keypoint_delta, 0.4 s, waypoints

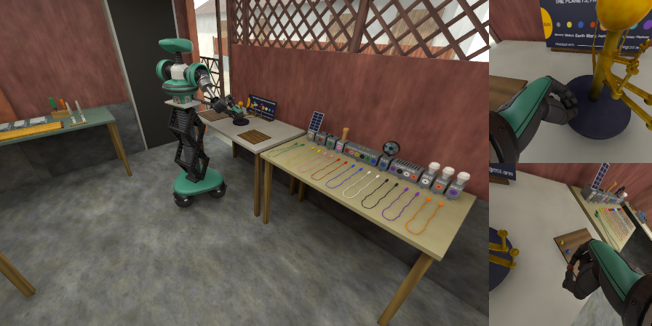R -58 744 2003, 0 100 1, 94 1 -35, 3, tips 18 33 107, 18 58 108, 6 44 64, -10 42 57, -22 42 52. L -108 819 2218, 50 84 -20, -38 0 -93, 6, tips 15 -36 124, 24 -57 125, 6 -58 125, -10 -41 66, -22 -39 60. Base. Camera 1659, -1 53 85, 100 1 0

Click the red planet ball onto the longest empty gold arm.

R490446572504500499495500502t500504498i501495498m500500501r500500500l500500500 L498512502496501493500501504t501500501i500500501m499490506r500500500l500500500 B500500500
